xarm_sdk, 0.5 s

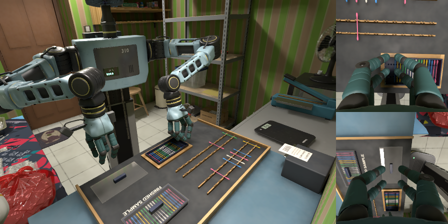R 490 -192 145, 0 0 -100, -98 -21 0, 26, tips 19 -21 131, 19 21 131, -19 21 131, -19 -21 131. L 454 121 72, 31 7 -95, 23 -97 1, 8, tips 19 12 131, 19 -12 131, -19 -13 131, -19 13 131. Base. Camera 986 -249 492, -78 45 -43, 51 86 -4
right.set_servo_cartesian([489.5, -191.6, 145.2, 179.9, 0.0, -77.9])
right.set_gripper_position(196)
right.move_thumb(18.6, -21.1, 130.9)
right.move_index(18.6, 20.9, 131.2)
right.move_middle(-18.6, 21.1, 131.2)
right.move_ring(-18.6, -20.9, 131.2)
left.set_servo_cartesian([453.7, 121.3, 71.5, 179.7, -18.6, 13.5])
left.set_gripper_position(63)
left.move_thumb(18.6, 12.2, 131.3)
left.move_index(18.6, -12.2, 131.2)
left.move_middle(-18.6, -12.7, 131.0)
left.move_ring(-18.6, 12.7, 131.0)
base.move(0.0, 0.0, 0.0)

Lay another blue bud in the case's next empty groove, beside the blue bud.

right.set_servo_cartesian([489.8, -191.4, 145.1, 179.9, 0.0, -77.9])
right.set_gripper_position(200)
right.move_thumb(18.6, -21.4, 131.0)
right.move_index(18.6, 21.1, 131.2)
right.move_middle(-18.6, 21.3, 131.2)
right.move_ring(-18.6, -21.1, 131.2)
left.set_servo_cartesian([567.9, 179.4, 74.6, 179.7, -26.0, 12.5])
left.move_thumb(18.6, 12.3, 130.6)
left.move_index(18.6, -12.1, 130.5)
left.move_middle(-18.6, -12.5, 131.0)
left.move_ring(-18.6, 12.4, 131.0)
base.move(0.0, 0.1, 0.0)
